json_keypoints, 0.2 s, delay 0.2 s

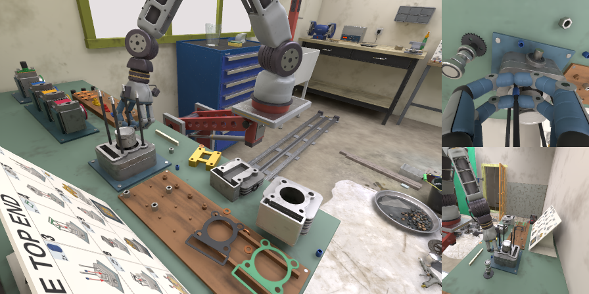R 107 -530 94, 7 -30 -95, 97 25 0, 0, tips 18 -8 130, 18 5 130, -18 10 129, -18 -9 129. Camera 717 -840 445, -53 66 -53, 75 66 7
{"arm": {"points": [98.5, -494.5, 208.0, 97.3, -532.7, 93.8, 116.7, -527.8, 93.7], "thumb": [18.4, -7.6, 130.3], "index": [18.4, 5.4, 130.2], "middle": [-18.4, 10.1, 128.9], "ring": [-18.4, -8.9, 129.1]}}

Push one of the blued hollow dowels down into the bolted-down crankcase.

{"arm": {"points": [99.3, -494.6, 176.2, 98.0, -531.8, 61.7, 117.4, -526.9, 61.6], "thumb": [18.4, -6.9, 129.2], "index": [18.4, 3.6, 129.2], "middle": [-18.4, 6.1, 128.9], "ring": [-18.4, -4.6, 128.9]}}
